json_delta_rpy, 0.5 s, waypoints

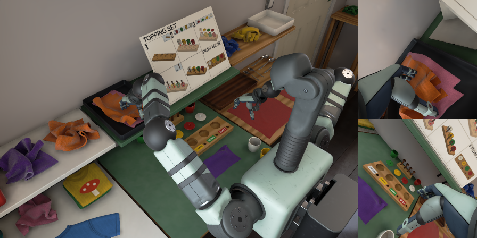R 400 -303 280, 0 0 -100, 100 -1 0, 81, tips 13 -11 103, 18 87 105, 3 90 106, -10 91 103. L 653 102 369, 0 1 -100, -100 1 0, 81, tips 13 11 103, 18 -90 104, 4 -90 106, -11 -90 102. Base. Camera -126 573 1165, 54 -49 -69, -68 -73 -1

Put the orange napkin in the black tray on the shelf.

{"right": {"position": {"x": 0.5, "y": -0.1, "z": -0.6}, "rotation": {"roll": -0.2, "pitch": -0.2, "yaw": 0.5}, "thumb": {"thumb_x": 0.4, "thumb_y": 0.5, "thumb_z": 0.8}, "index": {"index_x": 0.1, "index_y": 1.4, "index_z": 0.2}, "middle": {"middle_x": 0.0, "middle_y": -0.6, "middle_z": 0.0}, "ring": {"ring_x": 0.1, "ring_y": 0.0, "ring_z": 0.0}}, "left": {"position": {"x": 1.4, "y": 1.5, "z": 10.0}, "rotation": {"roll": -0.3, "pitch": -0.3, "yaw": 0.0}, "grip": 0.99, "thumb": {"thumb_x": 0.1, "thumb_y": -0.5, "thumb_z": 0.2}, "index": {"index_x": -0.1, "index_y": -0.1, "index_z": 0.0}, "middle": {"middle_x": 0.0, "middle_y": -0.5, "middle_z": -0.9}, "ring": {"ring_x": 0.1, "ring_y": 0.0, "ring_z": 0.0}}, "base": {"forward": -0.3, "left": -0.1, "turn_left": 0.0}}
